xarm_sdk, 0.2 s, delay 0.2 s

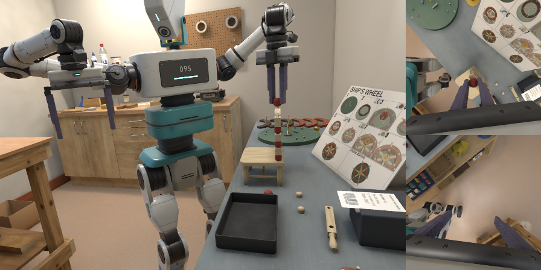R 284 -389 246, 0 0 -100, 0 -100 0, 128. L 429 193 257, 0 0 -100, 96 28 0, 26. Base. Camera 1087 -444 392, -86 45 -25, 48 87 -9
right.set_servo_cartesian([284.2, -389.0, 246.1, 180.0, 0.0, 0.0])
right.set_gripper_position(850)
left.set_servo_cartesian([429.4, 193.2, 257.1, -179.9, 0.0, 106.5])
left.set_gripper_position(172)
base.move(0.0, 0.0, 0.0)

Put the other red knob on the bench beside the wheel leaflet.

left.set_servo_cartesian([431.1, 198.1, 280.1, -179.9, 0.0, 102.9])
left.set_gripper_position(0)
base.move(-0.2, 0.0, 0.0)
